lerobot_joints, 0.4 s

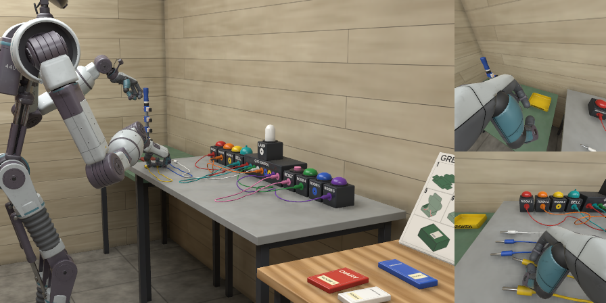R joints 33 9 -55 102 -7 -73 87, 579 191 0, 10 47 -88, 95 -30 -6, 0, tips 27 44 132, 27 72 134, 9 55 81. L joints 13 50 21 122 44 -82 60, 594 500 301, 30 -36 -88, -76 -64 0, 10, tips 24 -37 133, 26 -80 135, 9 -54 93. Torso joints 540. Base. Camera -360 -2345 553, 45 87 -17, 89 -46 -1
{"right_j1.pos": 32.6, "right_j2.pos": 9.2, "right_j3.pos": -55.1, "right_j4.pos": 102.1, "right_j5.pos": -6.8, "right_j6.pos": -73.1, "right_j7.pos": 87.3, "right_grip.pos": 0, "right_thumb_x.pos": 26.8, "right_thumb_y.pos": 44.0, "right_thumb_z.pos": 131.8, "right_index_x.pos": 27.1, "right_index_y.pos": 72.4, "right_index_z.pos": 133.7, "right_middle_x.pos": 8.9, "right_middle_y.pos": 54.5, "right_middle_z.pos": 80.9, "left_j1.pos": 12.5, "left_j2.pos": 49.7, "left_j3.pos": 20.9, "left_j4.pos": 122.3, "left_j5.pos": 44.0, "left_j6.pos": -82.0, "left_j7.pos": 60.5, "left_grip.pos": 8, "left_thumb_x.pos": 24.1, "left_thumb_y.pos": -36.8, "left_thumb_z.pos": 133.4, "left_index_x.pos": 26.0, "left_index_y.pos": -79.8, "left_index_z.pos": 135.1, "left_middle_x.pos": 8.7, "left_middle_y.pos": -54.2, "left_middle_z.pos": 92.8, "t1.pos": 539.9, "forward.pos": 0.0, "left.pos": 0.0, "turn_left.pos": 0.0}

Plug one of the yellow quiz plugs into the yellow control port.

{"right_j1.pos": 33.6, "right_j2.pos": 9.5, "right_j3.pos": -55.8, "right_j4.pos": 103.9, "right_j5.pos": -7.6, "right_j6.pos": -74.9, "right_j7.pos": 87.5, "right_grip.pos": 0, "right_thumb_x.pos": 24.7, "right_thumb_y.pos": 52.3, "right_thumb_z.pos": 129.2, "right_index_x.pos": 28.1, "right_index_y.pos": 65.6, "right_index_z.pos": 131.9, "right_middle_x.pos": 8.8, "right_middle_y.pos": 56.2, "right_middle_z.pos": 78.7, "left_j1.pos": 12.7, "left_j2.pos": 49.8, "left_j3.pos": 21.1, "left_j4.pos": 122.4, "left_j5.pos": 44.1, "left_j6.pos": -82.2, "left_j7.pos": 60.6, "left_grip.pos": 8, "left_thumb_x.pos": 24.1, "left_thumb_y.pos": -36.1, "left_thumb_z.pos": 133.4, "left_index_x.pos": 25.9, "left_index_y.pos": -80.4, "left_index_z.pos": 135.4, "left_middle_x.pos": 8.0, "left_middle_y.pos": -54.7, "left_middle_z.pos": 92.5, "t1.pos": 538.8, "forward.pos": 0.1, "left.pos": -0.1, "turn_left.pos": 0.0}
